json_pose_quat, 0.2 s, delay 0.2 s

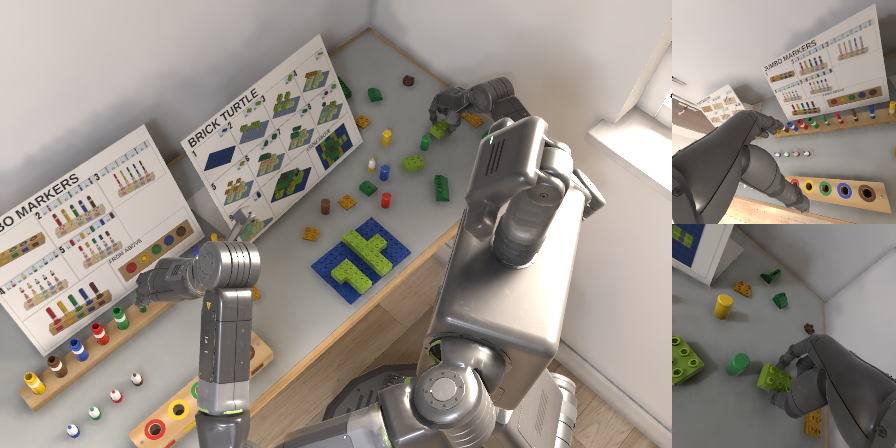R 167 -637 30, 0 0 -100, 82 -57 0, 14, tips 19 26 124, 24 66 126, 6 44 64, -10 41 57, -22 41 52. L 469 135 336, 0 0 -100, -100 0 0, 96, tips 15 12 123, 21 -106 124, 4 -106 125, -13 -107 122, -28 -104 102. Base. Camera 92 596 1455, 14 -51 -85, -95 -32 4
{"right": {"position": [0.167, -0.637, 0.030], "rotation": [0.002, -0.885, -0.465, 0.000], "gripper": 0.014, "thumb": [0.019, 0.026, 0.124], "index": [0.024, 0.066, 0.126], "middle": [0.006, 0.044, 0.064], "ring": [-0.010, 0.041, 0.057], "little": [-0.022, 0.041, 0.052]}, "left": {"position": [0.469, 0.135, 0.336], "rotation": [0.000, 0.707, -0.707, -0.001], "gripper": 0.096, "thumb": [0.015, 0.012, 0.123], "index": [0.021, -0.106, 0.124], "middle": [0.004, -0.106, 0.125], "ring": [-0.013, -0.107, 0.122], "little": [-0.028, -0.104, 0.102]}, "base": [0.000, 0.000, 0.000]}

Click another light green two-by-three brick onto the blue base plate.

{"right": {"position": [0.187, -0.577, 0.083], "rotation": [0.001, -0.818, -0.575, 0.000], "gripper": 0.000, "thumb": [0.022, 0.056, 0.113], "index": [0.020, 0.039, 0.114], "middle": [0.006, 0.045, 0.063], "ring": [-0.011, 0.042, 0.057], "little": [-0.022, 0.042, 0.051]}, "left": {"rotation": [0.001, 0.707, -0.707, 0.000]}}
